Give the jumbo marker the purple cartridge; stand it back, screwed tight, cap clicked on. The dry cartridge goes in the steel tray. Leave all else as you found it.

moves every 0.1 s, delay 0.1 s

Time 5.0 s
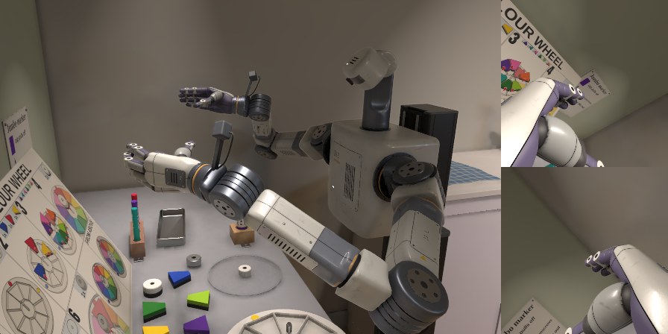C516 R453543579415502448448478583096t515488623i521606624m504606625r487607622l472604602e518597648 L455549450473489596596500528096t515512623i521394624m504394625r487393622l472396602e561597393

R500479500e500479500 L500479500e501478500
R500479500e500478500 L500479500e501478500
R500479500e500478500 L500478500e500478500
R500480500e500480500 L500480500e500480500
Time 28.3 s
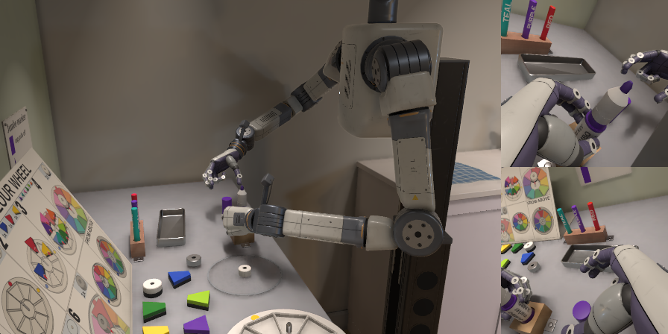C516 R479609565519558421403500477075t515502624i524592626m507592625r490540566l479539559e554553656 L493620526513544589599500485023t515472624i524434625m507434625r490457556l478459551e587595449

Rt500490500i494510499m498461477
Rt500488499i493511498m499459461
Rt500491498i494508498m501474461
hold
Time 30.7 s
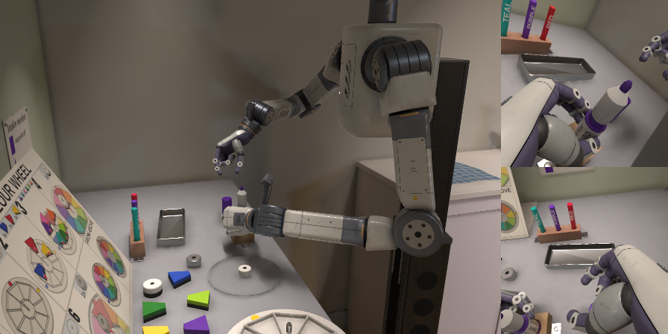C516 R483595555502580439402513514020t515522624i516572625m506543573r490540566l479539559e553559652 L493620526513544589599500485023t516472624i524434625m507434625r490457556l478459551e587595449

R506488482513513496500t499497500i499503500m500500501r500500501l500500501
R507490481513513495500i499504501
R507492479514513495500t499495501r500500501
R507494478514513495500
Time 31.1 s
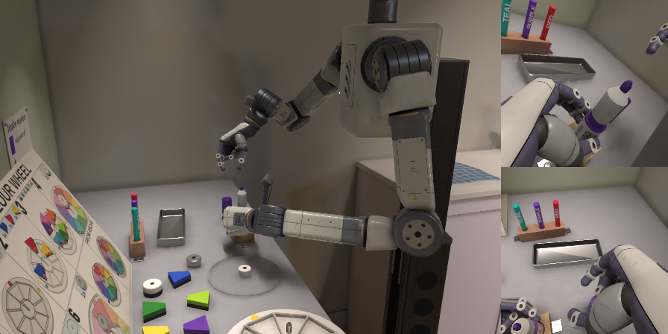C516 R486590548496589455408514536022t515521624i515572625m506543574r490540566l478539560e541569638 L493620526513544589599500485023t516472624i524434625m507434625r490457556l478459551e587595449

R508495477513512495500e463508448
R508497478511511495500e456487461
R507498480509509496500e445460476
R506499484509508497500e438435483
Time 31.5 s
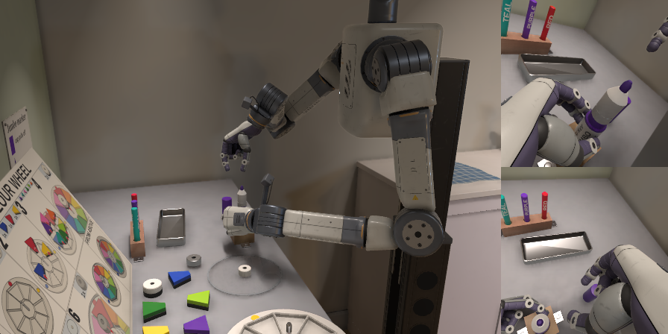C516 R489588539495596471416512553023t515520624i515573625m506543574r490540566l478539560e525571618 L493620526513544589599500485023t516472624i524434625m507434625r490457556l478459551e587595449

R505500484510509496500e439422473
R506501482512512495500e447422457
R507504479513514494500e462438445
R508507477513514495500e476455441
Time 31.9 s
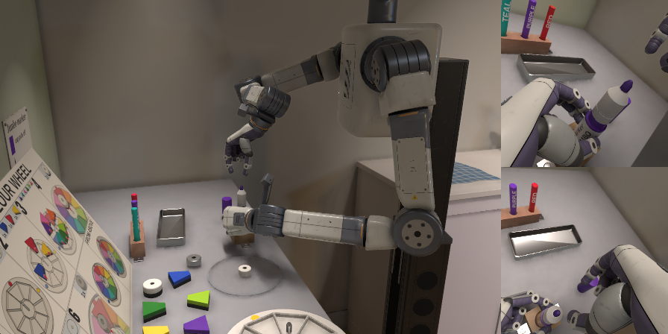C516 R491589533496599486425506566023t515520624i515573625m506543574r490540566l478539560e501542606 L493620526513544589599500485023t516472624i524434625m507434625r490457556l478459551e587595449

R507513481511511496500e487472451
R504520488507507497500e495487465
R502524496503503498500e499498483
R500525499
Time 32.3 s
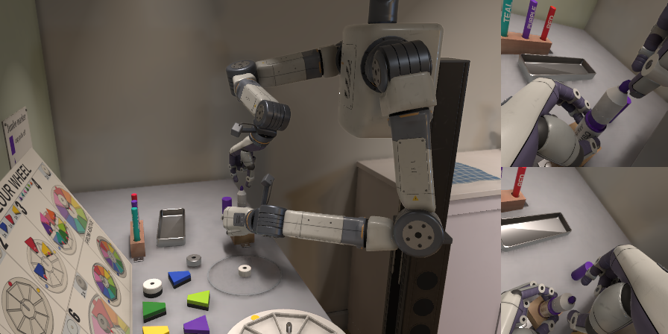C516 R494595526500600500436500576023t515520624i515573625m506543574r490540566l478539560e494529586 L493620526513544589599500485023t516472624i524434625m507434625r490457556l478459551e587595449

R500522500
R500516500
R501509500
hold
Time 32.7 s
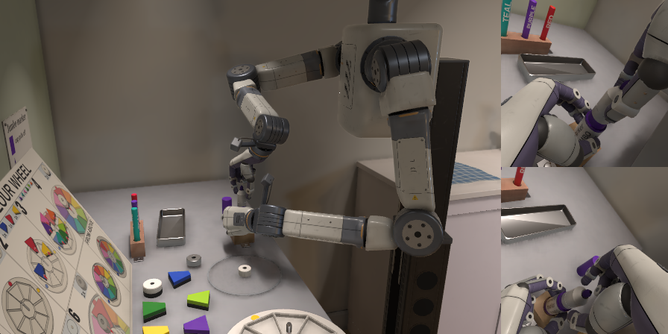C516 R494603527500600500436500577023t515520624i515573625m506543574r490540566l478539560e495533584 L493620526513544589599500485023t516472624i524434625m507434625r490457556l478459551e587595449

hold
hold
R499500500t500505500i500495500
R498500499
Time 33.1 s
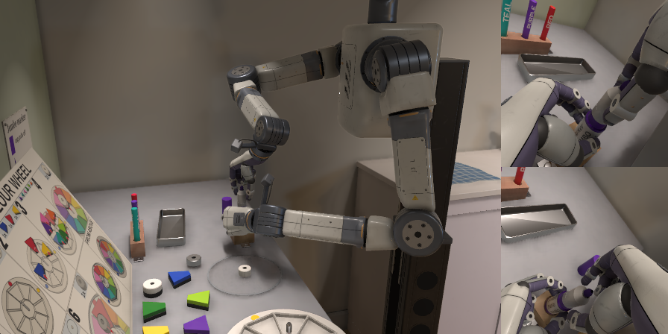C516 R494604527500600500436500576023t515520624i515573625m506543574r490540566l478539560e495533584 L493620526513544589599500485023t516472624i524434625m507434625r490457556l478459551e587595449

Rt500505500i500494500
Rt500504500i500494500
R500500500500499500500t500504500i500494500
R500500500500498500500t500504500i500494500
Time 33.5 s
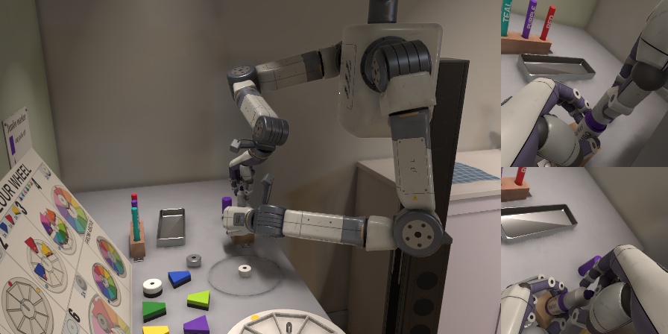C516 R493604526500600500435500576014t515526624i515566626m506543574r490540566l478539560e495533584 L493620526513544589599500485023t516472624i524434625m507434625r490457556l478459551e587595449

R500500500500497500500t500504500i500499499
R501500500500495500500t501508498i502490497l501500499
R501500500500486500500t502524492i504474490m500500497r500500497l501500498
R500500500500476500500t504538482i507461480l501500497
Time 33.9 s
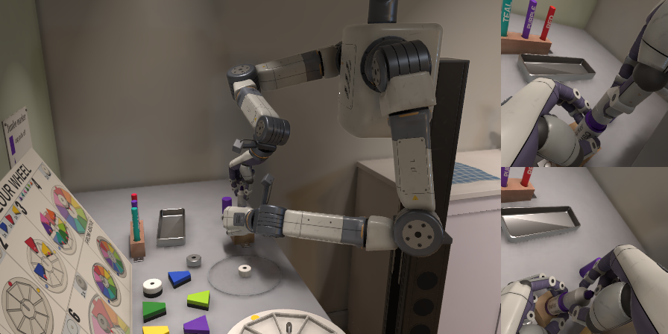C516 R493604526500600500430500572010t516529624i515565625m506543574r490540566l479539559e495533584 L493620526513544589599500485023t516472624i524434625m507434625r490457556l478459551e587595449

R500500500500466500500t504540480i509459477m500500497r500500497e496477515
R500500500500460500500t502537482i508462480m500500497r500500497l501500497
R500499501500461500500t502539480i509459477m500500497r500500497
R501499501500469500500t500536482i508461479m500500497r500500497l500500498e502495528
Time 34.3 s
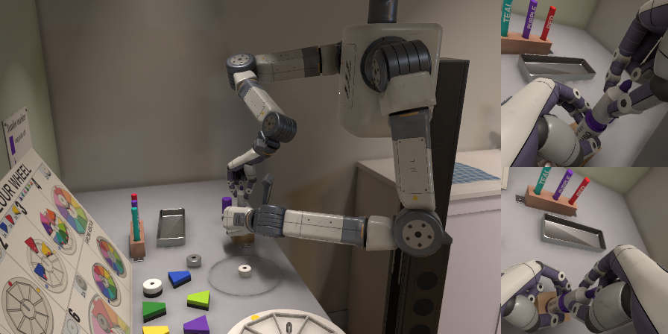C516 R493604526500600500405500530007t518531624i515563625m506544570r490540562l479539556e494525590 L493620526513544589599500485023t517472624i524434625m507434625r490457556l478459551e587595449

R500500500500483500500t500537482i508460478m500500497r500500497l500500498
R500500500499494500500t500536482m500500497l500500498
Rt500529488i506467485m500500497r500501497l500501498
R500500500500500500500t501521492i504474490m500500497l500501498
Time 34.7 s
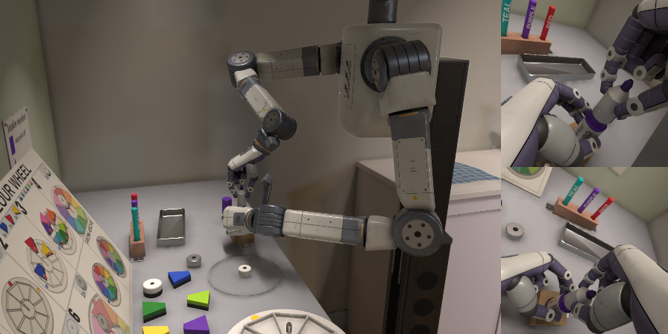C516 R493603526500600500400500508007t514531624i516563625m506544566r490540559l479540553e494524597 L493620526513544589599500485023t517472624i524434625m507434625r490457556l478459551e587595449

R500500500t502517494i503479492m500500497r500501498l500501498
Rm500501498r499501498
R500500500500494500500t503515495i502483494l500501499
R500500500500481500500t503513497i502485496m500501499r499502499
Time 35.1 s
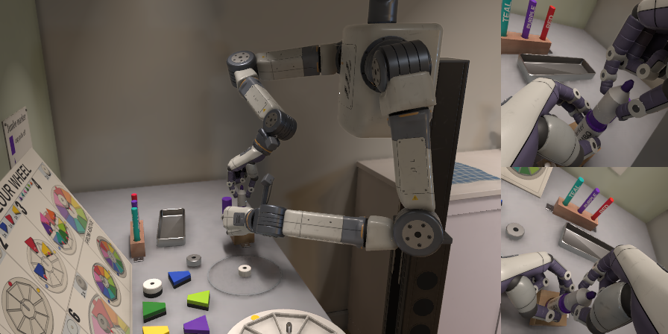C516 R493604526500600500400500508009t514529624i516563625m506544563r490541556l478541551e494523597 L493620526513544589599500485023t517472624i524434625m507434625r490457556l478459551e587595449

R500500501500467500500t502511497i501487496
R500500501500456500500t501512497e505472531
R500500501500450500500t501514497
R500500501500447499500t500515496i502486495
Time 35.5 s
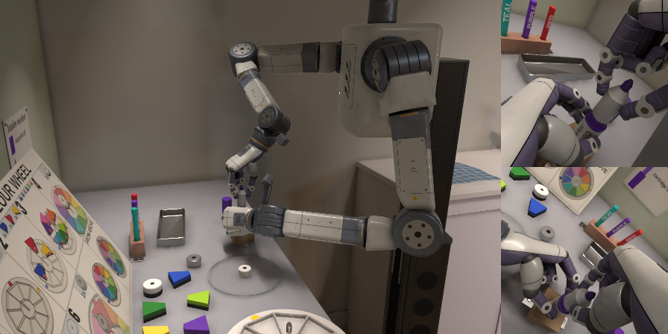C516 R493604526500600500409500458010t515528624i515562625m506545562r490543556l478542551e495517606 L493620526513544589599500485023t517472624i524434625m507434625r490457556l478459551e587595449

R500500501500446499500t501517495i503485495e508470520
R500500501499447500500t501518495i503484495
R499499501499454500500t501519494i503482494
R499499500499469500500 Lt503459480
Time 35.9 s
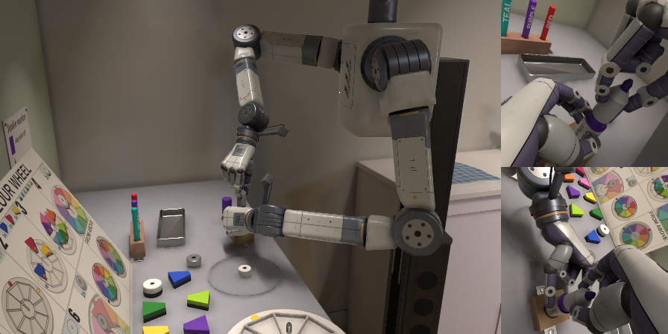C516 R494604527500600500462500408010t515529624i516563625m506545562r490543556l478542551e498503612 L493620526513544589599500485023t517472624i524434625m507434625r490457556l478459551e587595449

R499500499500480500500t501518495i502482494
R499500500500483500500t501517495
R499500501500484500500
R499500501500485500500
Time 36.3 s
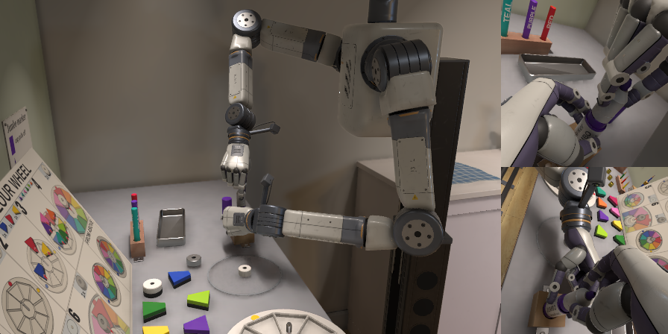C516 R493603527500600500492500400010t516529624i515563626m506545562r490543556l478542551e497493603 L493620526513544589599500485023t516472624i524434625m507434625r490457556l478459551e587595449

R499500500500483500500e499495487
R499500499500472500500
R499500500500458500500e496508487
R499499500500449500500e494520492
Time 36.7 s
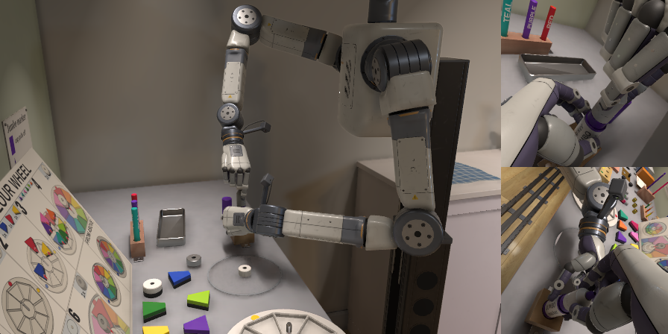C516 R494603526500600500526500403010t516529624i515563626m506545562r490543556l478542551e497490597 L493620526513544589599500485023t516472624i524434625m507434625r490457556l478459551e587595449

R499500501501447500500e492533496
R499500501501447500500e492540495
R499500501500447500500e493545492
R500500501500447500500e495545487
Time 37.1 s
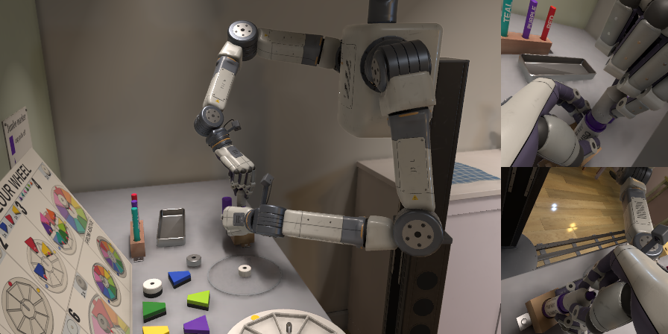C516 R494603527500600500585500448010t516529624i515563626m506545562r490543556l478542551e494501595 L493620526513544589599500485023t516472624i524434625m507434625r490457556l478459551e587595449

R499500500500447500500e497543481 Le500502500
R499500499501446501500e499529472
R499500499501447501500
R500500499501446500500e501504463
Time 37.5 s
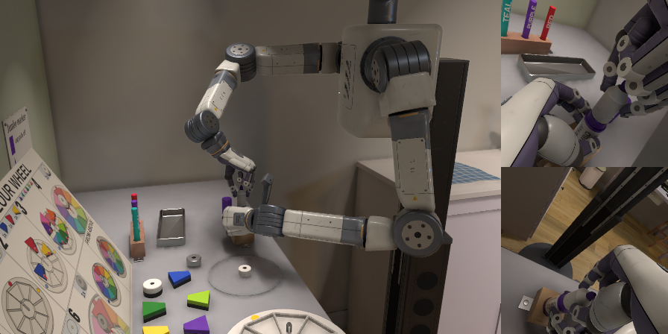C516 R493603527500600500598500520010t516529624i515563626m506545562r490543556l478542551e493517587 L493620526513544589599500485023t516472624i524434625m507434625r490457556l478459551e587595449

R501500499500446500500e502514476
R501500499500446500500e503526488
R500500500500447500500e504532496
R500500500500454501500e504527499
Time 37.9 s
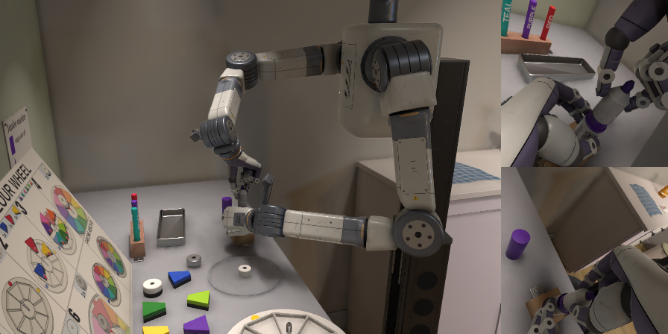C516 R493603527500600500556500583010t516529624i515563626m506545562r490543556l478542551e493523578 L493620526513544589599500485023t516472624i524434625m507434625r490457556l478459551e587595449

R500500499500463501500t500517495i503483494e503516500
R501500499500477500500
Rt499512497i502487496
Rt498507498i501492498
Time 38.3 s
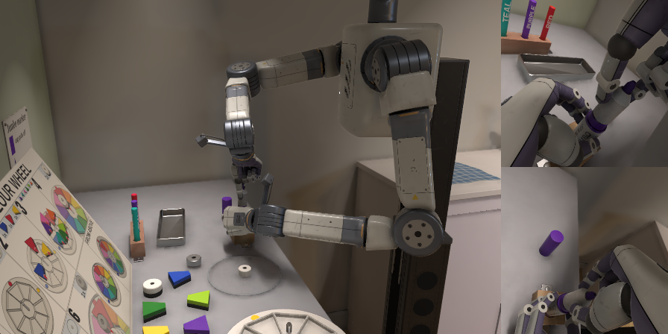C516 R493603528500600500514500599010t515529624i515563626m506545562r490543556l478542551e495530578 L493620526513544589599500485023t515472624i524434625m507434625r490457556l478459551e587595449

Rt499507498m500500501
Rt499508498r500500501l500500501
Re499495498
Re497480492
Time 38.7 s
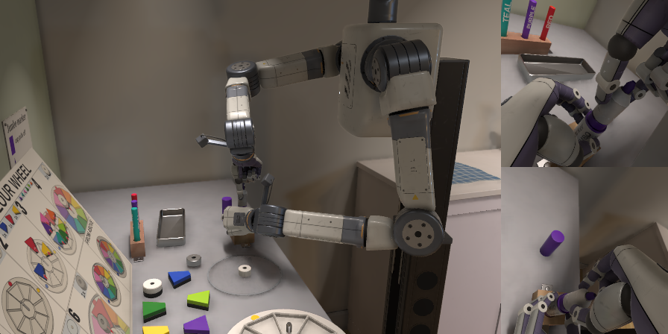C516 R493603527500600500514500599011t515528624i515563626m506545563r490543556l478542551e494530577 L493620526513544589599500485023t515472624i524435625m507434625r490457556l478459551e587595449

Re497469487
Re498463484
R500500500500500500500e501462480 Le500499501
Re504462477
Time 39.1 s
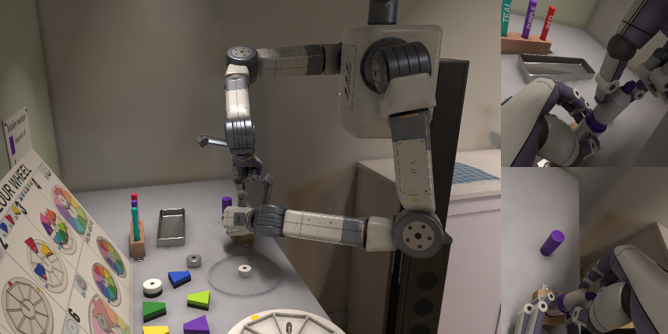C516 R493603527500600500514500599011t515528624i515563626m506545563r490542557l478542552e494519573 L493620526513544589599500485023t515472624i524435625m507434625r490457556l478459551e587596449

R500500500t500508498i501493498e506465476
R500501500500501500500t500503499i500497499e504482487
R500500500500502500500t500499500i500501500e500499500
R500500500500504500500t500497500i500503500e498508505
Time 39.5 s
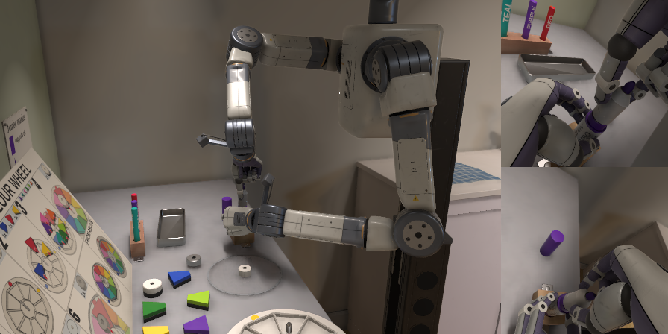C516 R493603527500600500515500599012t515527624i515563626m506545563r490542557l478542552e495506565 L493620526513544589599500485023t515472624i524435625m507434625r490457556l478459551e587595449

R499500501500507500500t500496500i500505500e497513509 Lt506459480i496521492
R499500500500516500500t500494500i500508500m500500503r500499504l500500501e496522516
R500501500500528500500t500496500i500506500m500499506l501497503
R500500500500541500500t501500500i500503500m500500506l501499503
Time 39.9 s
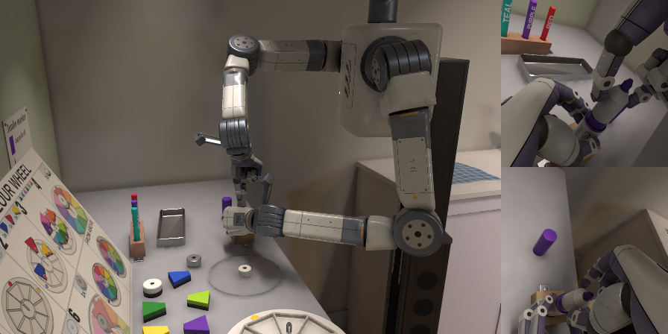C516 R493603527500600500532500595021t515522624i515570626m506545565r490542559l478542552e494511569 L493620526513544589599500485023t516472624i523434625m507434625r490457556l478459551e587595449

R500500500500550500500t500502500m500500506r500498504l501498505
R500500500499556500500i500499500m500500505
R500500501499557500500m500499504r500498503l500499504
R499500501499557500500m500500502r500500502
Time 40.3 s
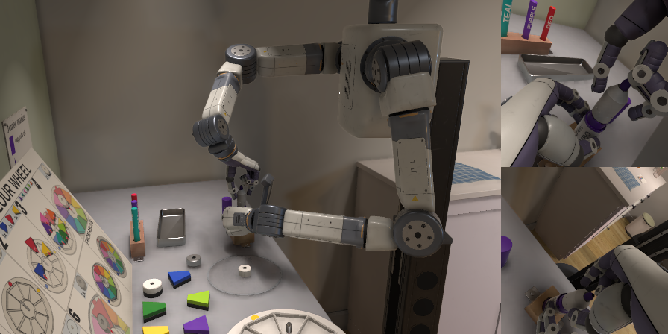C516 R493603527499600500587500550020t515523624i515571626m507544572r490540563l478539557e493518578 L493620526513544589599500485023t516472624i523434625m507434625r490457556l478459551e587595449

R500500501500556500500m500500501
R500500500500556500500r500501501l501500501
R500500500499556500500m500500501r500501501e507495549
R500500500499557500500
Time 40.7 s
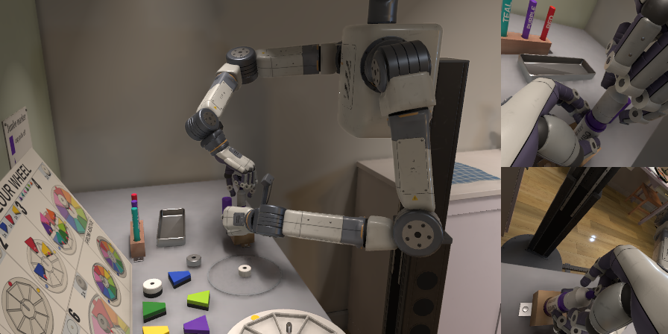C516 R493603527500600501596501471019t515523624i515571626m507544573r490540565l479539559e493520595 L493620526513544589599500485023t516472624i523434625m507434625r490457556l478459551e587595449

R500500501499556500500r500500501
R501500501499557501500
R501499500499555501500
R501499499499539500500
